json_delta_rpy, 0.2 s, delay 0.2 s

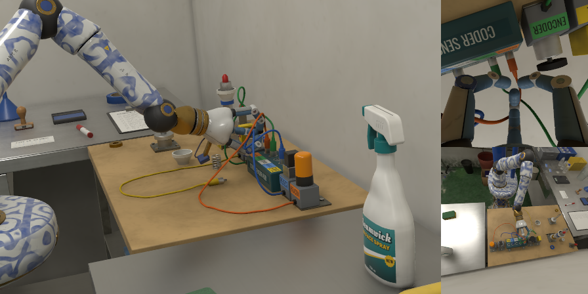R 705 204 97, 91 23 -34, 10 70 71, 12, tips 0 -15 132, 12 7 133, -12 7 132. Base. Camera 353 -1364 535, 16 95 -28, 98 -19 -9

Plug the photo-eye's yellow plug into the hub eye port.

{"arm": {"position": {"x": -30.5, "y": -7.6, "z": 8.1}, "rotation": {"roll": 8.7, "pitch": 8.3, "yaw": -5.5}, "grip": 0.12, "thumb": {"thumb_x": 0.0, "thumb_y": -1.7, "thumb_z": -0.4}, "index": {"index_x": 3.5, "index_y": 1.6, "index_z": 0.0}, "middle": {"middle_x": -1.7, "middle_y": 0.6, "middle_z": 0.0}}}
